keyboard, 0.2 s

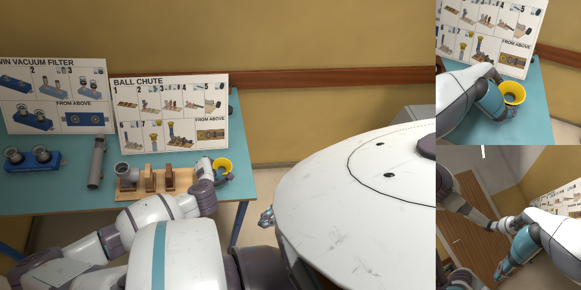R 216 798 255, -72 32 -61, -69 -38 62, 119, tips 21 -14 152, 30 130 154, 6 130 154. L 60 984 580, 52 76 38, 58 0 -81, 25, tips 23 -27 153, 22 -91 154, 9 -54 80. Base. Camera 1803, 4 81 58, 100 -5 0

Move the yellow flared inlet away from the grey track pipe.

L> a1 r18 w1 q2 l1 x15 middle 0 -1 -1
